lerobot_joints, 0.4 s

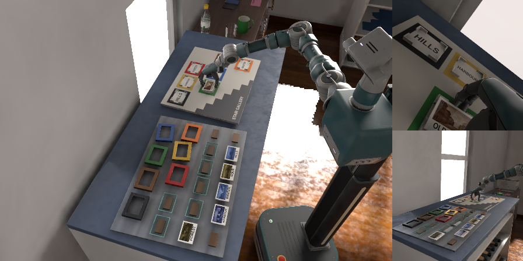R joints 62 93 -84 85 79 -37 28, 444 -598 32, -5 5 -100, 89 -45 -7, 49, tips 15 13 125, 24 77 126, 6 78 125, -10 43 56, -22 41 51. Torso joints 714. Base. Camera 672 681 1144, -8 -65 -75, -99 11 1
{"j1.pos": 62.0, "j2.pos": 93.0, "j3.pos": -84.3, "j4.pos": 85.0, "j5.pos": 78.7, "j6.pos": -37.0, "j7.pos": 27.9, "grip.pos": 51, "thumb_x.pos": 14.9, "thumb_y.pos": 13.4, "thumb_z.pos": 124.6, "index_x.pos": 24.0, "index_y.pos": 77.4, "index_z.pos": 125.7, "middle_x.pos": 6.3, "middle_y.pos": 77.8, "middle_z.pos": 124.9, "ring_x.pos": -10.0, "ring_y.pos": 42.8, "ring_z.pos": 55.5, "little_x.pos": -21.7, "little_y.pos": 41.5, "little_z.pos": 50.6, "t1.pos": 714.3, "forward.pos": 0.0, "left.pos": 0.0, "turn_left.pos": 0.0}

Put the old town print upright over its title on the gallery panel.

{"j1.pos": 60.7, "j2.pos": 94.2, "j3.pos": -85.7, "j4.pos": 86.8, "j5.pos": 74.4, "j6.pos": -30.6, "j7.pos": 32.7, "grip.pos": 36, "thumb_x.pos": 16.0, "thumb_y.pos": 28.0, "thumb_z.pos": 122.4, "index_x.pos": 23.4, "index_y.pos": 70.2, "index_z.pos": 124.9, "middle_x.pos": 6.1, "middle_y.pos": 71.0, "middle_z.pos": 123.6, "ring_x.pos": -10.1, "ring_y.pos": 42.7, "ring_z.pos": 55.5, "little_x.pos": -21.2, "little_y.pos": 41.1, "little_z.pos": 51.6, "t1.pos": 714.3, "forward.pos": -0.1, "left.pos": -0.1, "turn_left.pos": 0.0}
